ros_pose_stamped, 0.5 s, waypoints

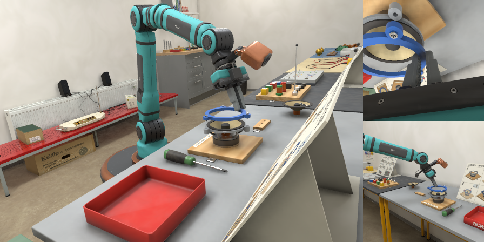R 792 -44 125, 46 -5 -89, 12 99 1, 11. Camera 1368 -647 346, -80 53 -30, 57 82 -8
pose: {position: {x: 0.7917, y: -0.0436, z: 0.1254}, orientation: {x: 0.061, y: 0.969, z: -0.011, w: 0.238}}
gripper: {position: 0.0105}

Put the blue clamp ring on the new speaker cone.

pose: {position: {x: 0.7925, y: -0.0447, z: 0.1113}, orientation: {x: 0.066, y: 0.968, z: -0.013, w: 0.241}}
gripper: {position: 0.0001}
